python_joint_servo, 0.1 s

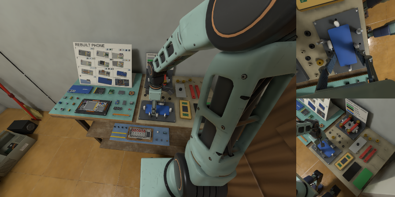R joints 1 13 17 125 -5 42 -64, 388 98 27, 0 1 -100, -99 10 0, 76. Torso joints 290. Base. Head 0 49. Camera -2 135 559, 66 0 -75, 0 -100 0
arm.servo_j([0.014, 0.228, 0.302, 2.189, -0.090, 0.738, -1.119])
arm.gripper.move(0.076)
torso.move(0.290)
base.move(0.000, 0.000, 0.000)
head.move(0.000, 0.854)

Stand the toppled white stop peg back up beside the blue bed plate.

arm.servo_j([0.044, 0.201, 0.304, 2.119, -0.054, 0.862, -1.171])
arm.gripper.move(0.067)
